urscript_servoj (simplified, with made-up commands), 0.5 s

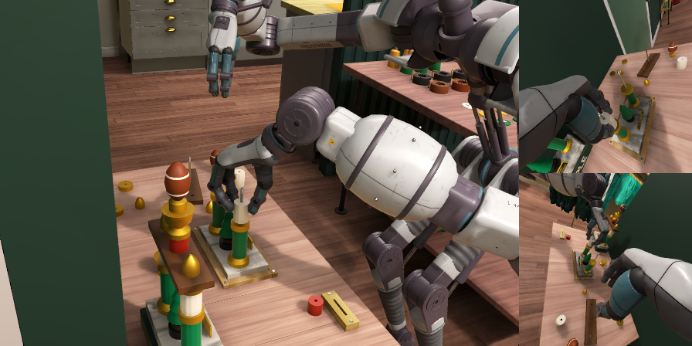R joints 94 55 -42 118 87 -81 1, 653 -183 297, 0 0 -100, 58 82 0, 48, tips 21 24 153, 33 92 155, 9 92 155. L joints 87 48 -49 108 72 -72 4, 739 149 169, -2 -4 -100, -70 71 -2, 23, tips 22 -34 153, 34 -77 156, 9 -78 154. Torso joints 379. Base. Camera 1096 944 698, -39 -79 -47, -91 41 6
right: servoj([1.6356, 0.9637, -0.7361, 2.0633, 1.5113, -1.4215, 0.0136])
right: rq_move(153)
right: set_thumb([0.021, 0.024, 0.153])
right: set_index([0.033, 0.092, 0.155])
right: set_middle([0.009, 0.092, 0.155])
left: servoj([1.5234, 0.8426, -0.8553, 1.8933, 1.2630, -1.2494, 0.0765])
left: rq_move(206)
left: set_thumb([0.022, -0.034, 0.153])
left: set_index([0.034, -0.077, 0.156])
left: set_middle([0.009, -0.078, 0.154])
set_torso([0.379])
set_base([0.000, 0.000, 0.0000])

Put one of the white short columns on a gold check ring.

right: servoj([1.6322, 0.9647, -0.7366, 2.0643, 1.5095, -1.4192, 0.0128])
right: rq_move(154)
right: set_index([0.033, 0.092, 0.154])
right: set_middle([0.009, 0.091, 0.155])
left: servoj([1.5148, 0.8427, -0.8572, 1.8920, 1.2572, -1.2411, 0.0727])
left: rq_move(239)
left: set_thumb([0.024, -0.046, 0.151])
left: set_index([0.033, -0.068, 0.153])
left: set_middle([0.009, -0.073, 0.152])
set_base([0.000, 0.000, 0.0002])
